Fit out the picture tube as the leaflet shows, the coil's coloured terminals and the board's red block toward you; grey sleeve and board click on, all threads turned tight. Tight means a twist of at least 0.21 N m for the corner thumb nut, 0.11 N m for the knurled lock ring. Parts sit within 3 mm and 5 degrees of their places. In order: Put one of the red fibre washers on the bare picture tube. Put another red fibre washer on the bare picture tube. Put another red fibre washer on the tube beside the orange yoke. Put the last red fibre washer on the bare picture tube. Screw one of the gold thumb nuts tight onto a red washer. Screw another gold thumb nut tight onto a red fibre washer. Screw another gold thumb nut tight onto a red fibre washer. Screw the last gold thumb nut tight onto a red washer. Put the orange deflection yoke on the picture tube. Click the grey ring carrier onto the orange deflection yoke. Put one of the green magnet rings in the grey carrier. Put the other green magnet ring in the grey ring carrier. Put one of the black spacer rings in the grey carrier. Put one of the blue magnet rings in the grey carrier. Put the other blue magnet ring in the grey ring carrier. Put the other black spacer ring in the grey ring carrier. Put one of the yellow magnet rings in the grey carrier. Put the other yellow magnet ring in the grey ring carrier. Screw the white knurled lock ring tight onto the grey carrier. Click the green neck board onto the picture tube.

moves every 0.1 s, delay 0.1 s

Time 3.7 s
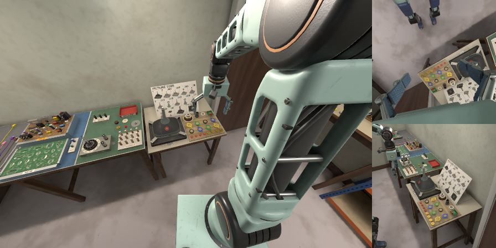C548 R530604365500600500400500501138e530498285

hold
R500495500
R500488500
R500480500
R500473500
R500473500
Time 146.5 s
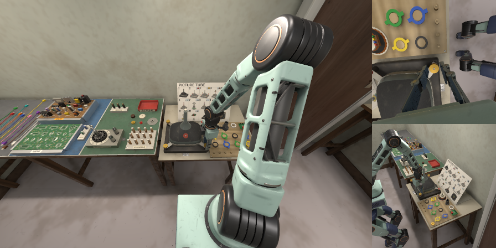C548 R532664357500600500527500404037e548517317

R500500500500448501500
R500500500500449500500
R500500500500449500500
R500500500500453500500
R500500500500470500500
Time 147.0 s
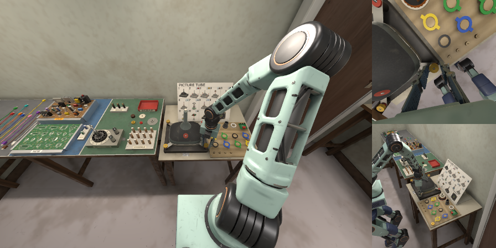C548 R532664357500600500595500468037e559520317

hold
hold
hold
R500500500500500500486
hold
hold
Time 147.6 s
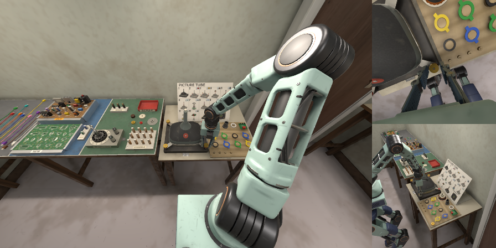C548 R532664357500600500599500485036e562521317

hold
hold
hold
R500500500500513500500
R500500500500534500500
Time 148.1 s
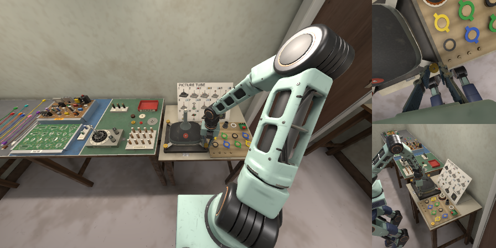C548 R532664357500600500598500483027e562521317

R500500500500549500500
R500500500500553500500
R500500500500553500500
R500501500500554500500
R500501500500553499500
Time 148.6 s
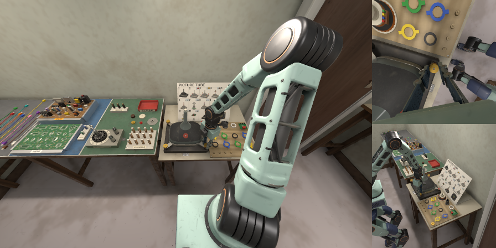C548 R532664357499600500545501411027e553518317

R500501500499553499500
R500501500499554500500
R500501500500554500500
R500500500500553499500
R500500500500553499500
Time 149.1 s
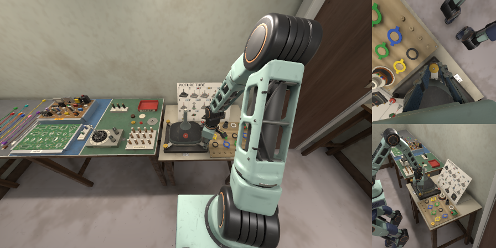C548 R532664357499600500448500415027e543516317

R500500500500554500500
R500500500500554500500
R500500500500553500500e477500500
R500500500500554500500
R500500500500554499500
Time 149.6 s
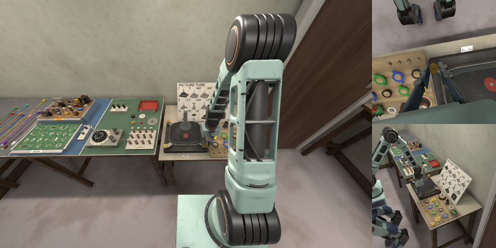C548 R532664357499600501400499501027e532515317

R500500500500553499500
R500500500500553500500
R500500500500553500500
R500500500500553500500
R500500500500554500500
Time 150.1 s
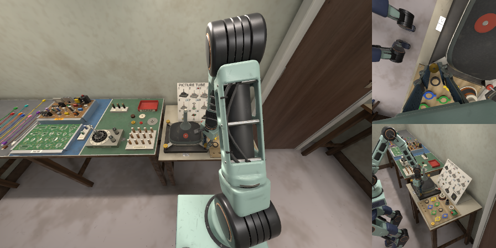C548 R532664357500600501449499586027e521516317

R501500500499553500500
R501500500499554499500
R500500500500553499500
R500500500500553499500
R501500500500553499500
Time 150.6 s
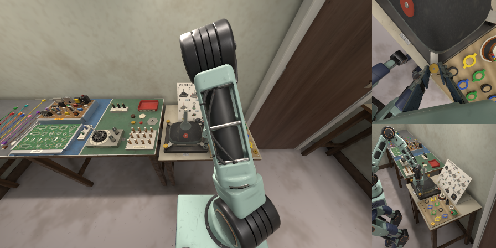C548 R532664357500600500547500588027e510519317

R501500500500553499500
R501500500500553499500
R500500500500553499500
R500500500500554499500
R500500500500554500500
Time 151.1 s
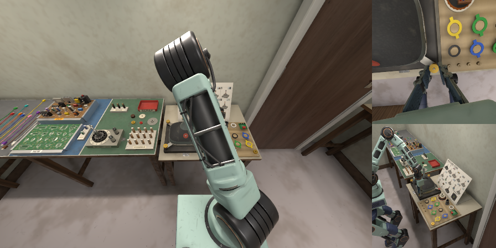C548 R532664357500600500600500507027e498524316

R500500500500541500500
R500500500500521499500
hold
hold
R500500500500499500510
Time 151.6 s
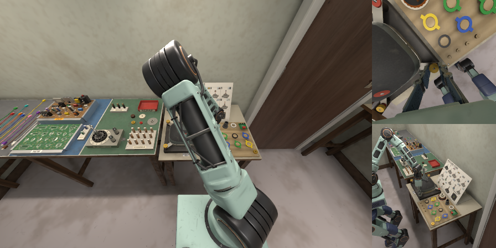C548 R532664357500600500591500459027e492527316

hold
hold
hold
R500500499500497500500
R500500499500478500500
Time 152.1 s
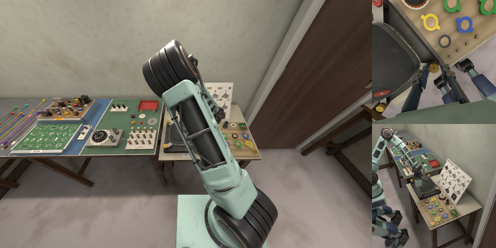C548 R532664357500600500592500461037e492527316

R500500500500458500500
R501500501500449500500
R500500501500447500500
R500500500500447500500
R500500499500447500500
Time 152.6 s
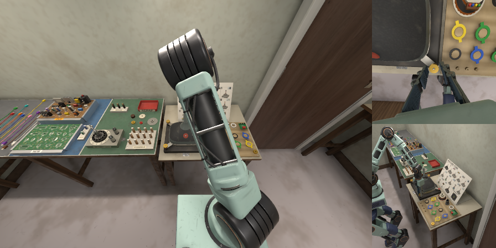C548 R532664357500600500591500541037e500523317

R500500500500447500500
R500500500500448500500
R500499500500448500500
R500500499499447500500
R500500500499448500500
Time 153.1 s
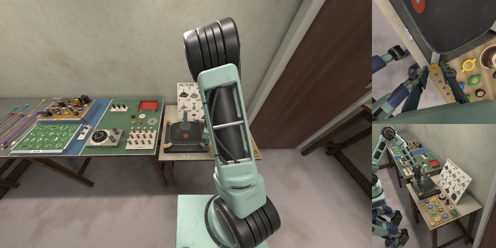C548 R532664357501600501515499599037e512518317

R500500501500448501500
R500500500500447501500
R500500499500447500500
R500500500500447500500
R500500500500448500500
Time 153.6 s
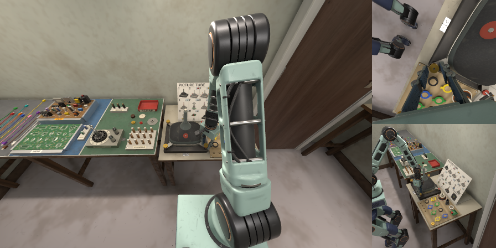C548 R532664357500600501424500565037e523516317

R500500500500449500500
R500499500500448500500
R500499500500448500500
R500500500499447500500
R500500500499448500500
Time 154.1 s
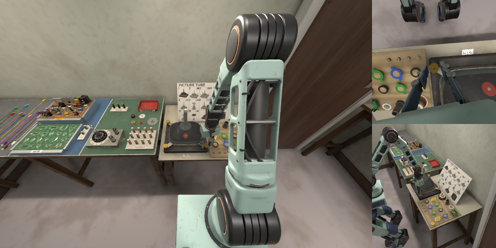C548 R532664357500600501404500471037e532515317

R500500500500448501500
R500500500500448501500
R500500500500448500500
R500500500500447500500
R500501499500447500500
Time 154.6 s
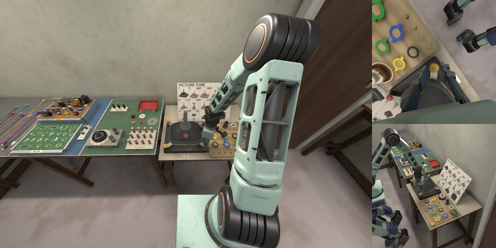C548 R532664357500600500473500404037e542516317

R500501500500448500500
R500500500500448500500
R500499500500448501500
R500500500500452501500
R500500500500470500500
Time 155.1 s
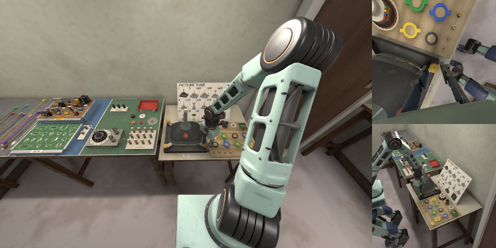C548 R532664357499600500566500425037e553518317

R500500500500490500500
hold
hold
R500500500500500500480
hold
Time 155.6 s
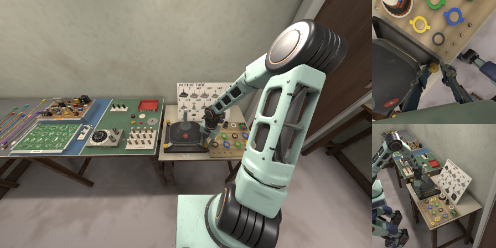C548 R532664357499600500578501438037e556519317

hold
hold
hold
hold
R500500500500504500500
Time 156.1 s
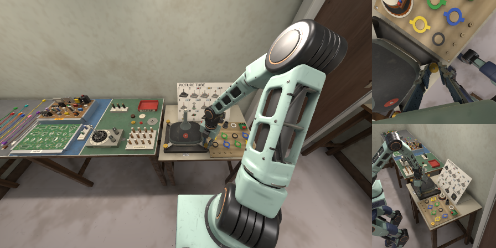C548 R532664357499600500578501438026e556519317

R500500500500523500500
R500500500500543500500
R500501500500553500500
R500501500500554500500e475495500
R500501500500553499500
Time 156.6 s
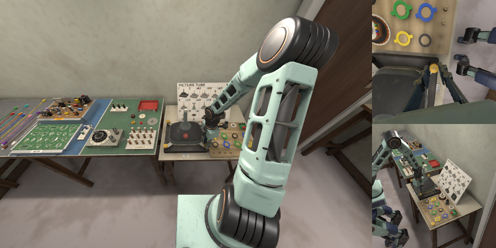C548 R532664357499600500524501403026e551517317

R500501500499553499500
R500501500499554500500
R500501500500554500500
R500501500500554500500
R500501500500554500500
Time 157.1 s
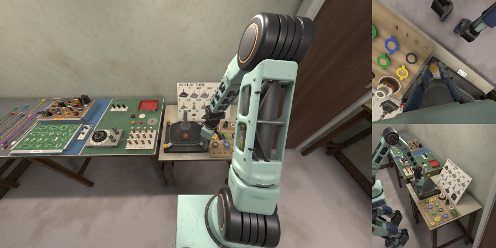C548 R532664357499600501430500428026e539515317

R500501500499554500500
R500501500499554500500
R500501500500554500500
R500501500500553500500
R500501500500553500500
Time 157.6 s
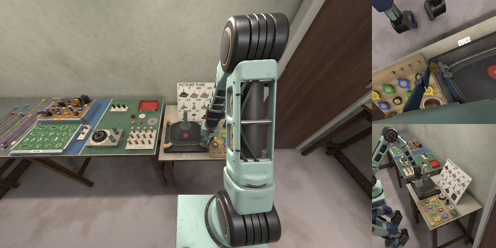C548 R532664357499600501402499522026e529515317

R500501500500554500500
R500501500500554500500
R500501500500553500500
R500501500499553500500
R500501500499553499500
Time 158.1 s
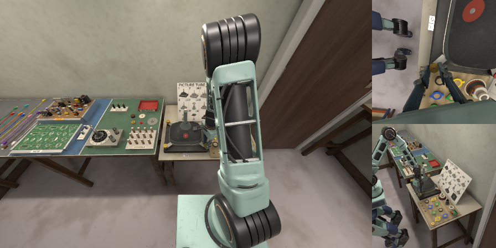C548 R532664357500600501468499595026e519516317

R500500500500554499500
R500500500500554499500
R500500500500553500500
R500500500500553500500
R500500500500553500500
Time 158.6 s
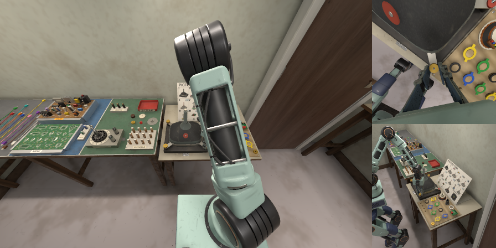C548 R532664357500600500565500576026e508520317

R500500500499552500500
R500500500499544500500
R500500500500535500500
R500500500500533499500
R501501499500532499500
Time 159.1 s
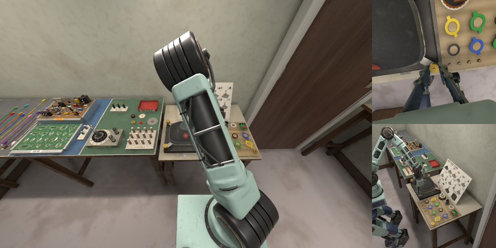C548 R532664357500600500600500505027e498524316

R500501500500532500500
R500501499500530500500
R500500500500518500500
hold
hold
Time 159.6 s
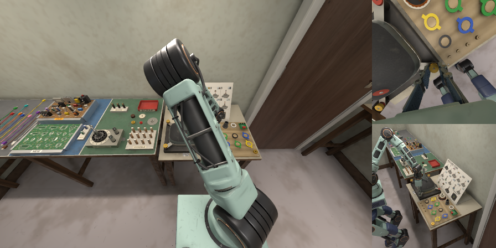C548 R532664357500600500592500461027e493527316

R500500500500502500510
hold
hold
hold
hold
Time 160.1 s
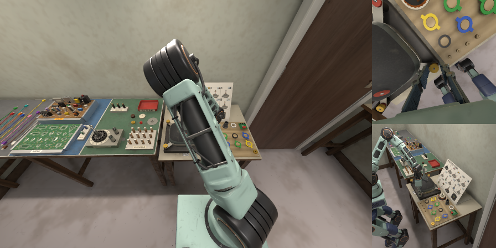C548 R532664357500600500592500460037e493527316

hold
R500492500
R502483500500499500500
R508480499500497500503
R517482499500493500500
R529488499500480500500
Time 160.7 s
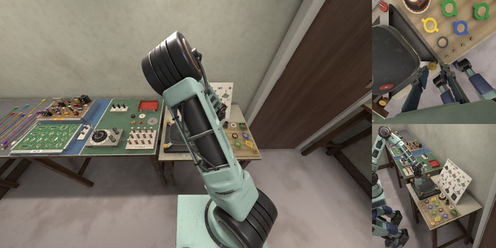C548 R535657356500600500593500463040e494523313

R539493498500466500500
R540498498499457500500
R535501499500454500500e533495510
R532503499500452500500e533496508
R532504498500451499500e535496507
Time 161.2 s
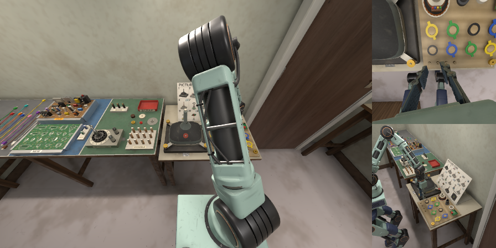C548 R554655355500600500594500533040e510518317

R532504499500452500500
R531504499500452500500
R532505498501452500500
R531506498501452500500
R532506498500451500500
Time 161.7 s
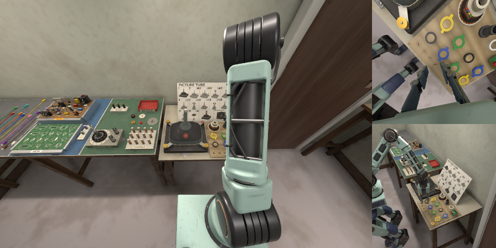C548 R572658354500600500531500595040e531517319

R532506498500451500500
R531507499500452500500
R531507498500451500500
R531507498500451500500
R532507498501452500500
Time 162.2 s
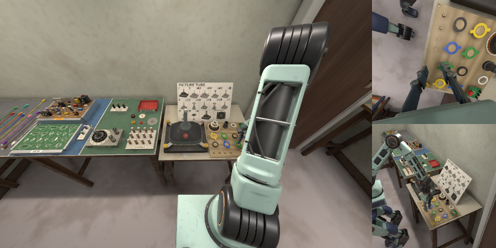C548 R589661353500600500442500582040e551519319

R533509499501451500500
R533510499500453500500
R537511498500458500500
R538512498500467500500
R530511498501481500500
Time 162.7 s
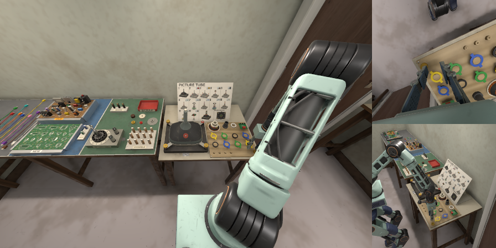C548 R608667352499600500401499511040e571525315

R520508499501493499500
R510504499
R503501500500500500500
R500500500
hold
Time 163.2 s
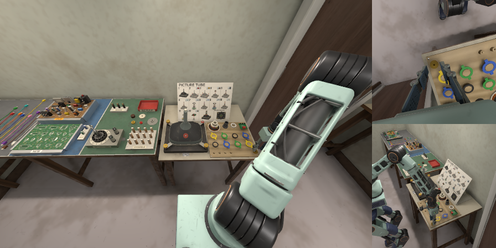C548 R616670352499600501400499499040e579529314

hold
hold
R500506501500500499500
R500512501
R500514501
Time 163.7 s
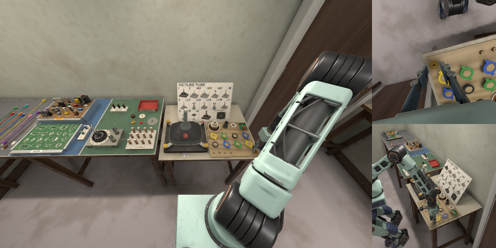C548 R616672352500600501400500499040e579530314

R500513500
R500510500
R500507500
R500504500
hold
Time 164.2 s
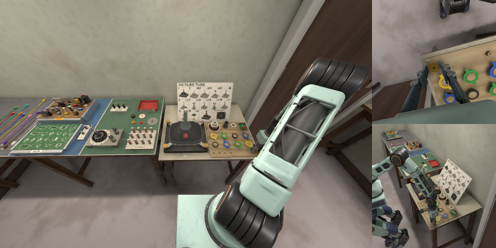C548 R616677352500600500400500499040e581534317

hold
R500500499500500500483
hold
R500500500
hold
hold
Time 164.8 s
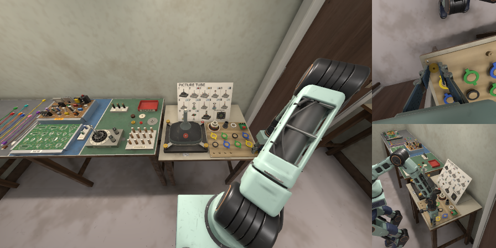C548 R616677352500600501400500499027e581534317

hold
R500494500
R500487500
R498478501500499500500
R495472503500497500500
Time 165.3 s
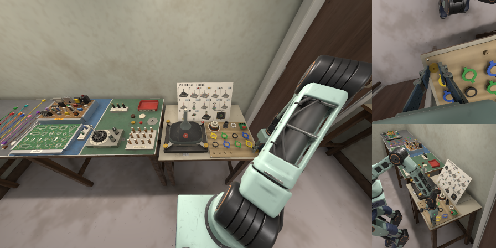C548 R616674352500600501400500499027e580532316

R486466510500488500500
R476466516499478500500
R469471521499466500500
R465480524499457501500
R464486525500452501500
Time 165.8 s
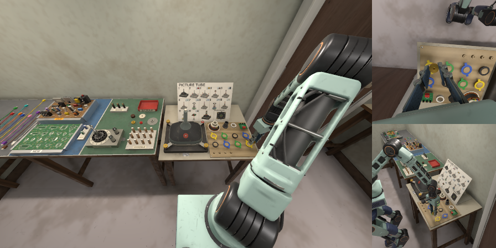C548 R604657360501600500409501459027e572522311

R463490526501450501500
R464493524500451500500
R464495525500451500500
R463497525500452501500
R463498525501452501500
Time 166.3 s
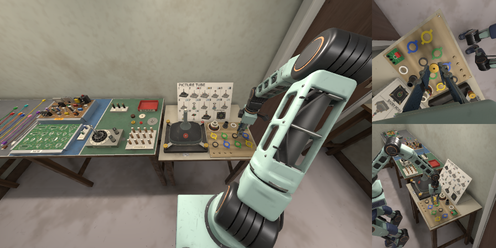C548 R584652374500600500480500402027e569521312

R463500525501451501500e497508511
R463501525501451500500
R463501525501451500500
R464502525500451500500
R464503525500451501500
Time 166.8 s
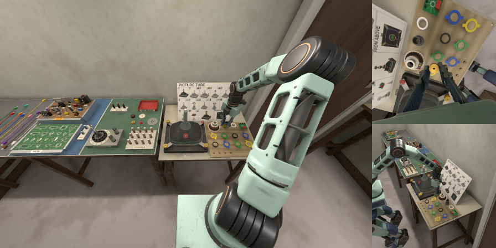C548 R564652388500600500567500426027e568526319

R463504525501452501500
R461505526501452500500
R460506527501455500500
R460507527501465500500
R463508525501476500500
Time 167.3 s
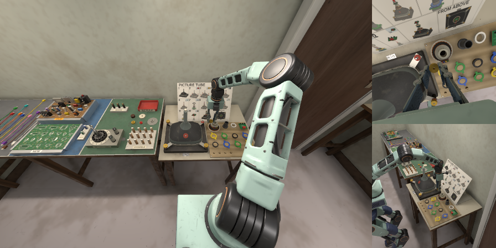C548 R543655402499600500600501505027e566538329

R472507519501487500500
R482506512
R492503506
R498501501500500501500
hold
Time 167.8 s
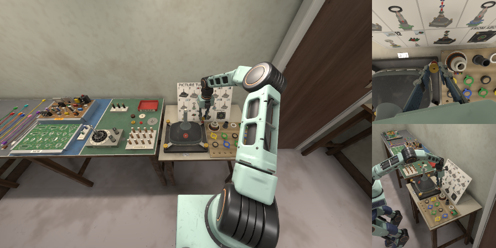C548 R532658410499600501598500521027e559546337

hold
R500502500500500499500
R501504500
R501506500
R500507500
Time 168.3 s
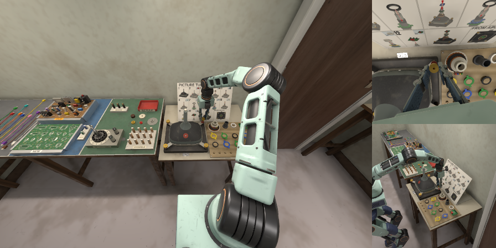C548 R532659410500600500598500522027e559546337

R499507500
R500507500
R500507500
R500505500
hold
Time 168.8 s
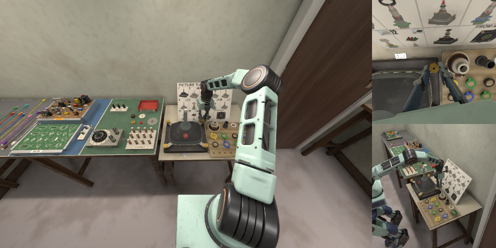C548 R532663410500600500598500522027e559549338

R501502500
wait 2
R501502500500522500500
R501502500499544500500
R501502500499552500500
R501502500500553500500
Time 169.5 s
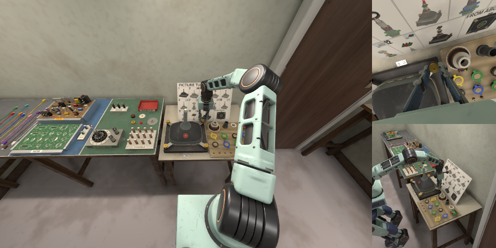C548 R532663410499600500600501490027e557548339

R501502500500553499500
R501502500500554499500
R501502500500554499500
R501502500499553499500
R501502500499553500500
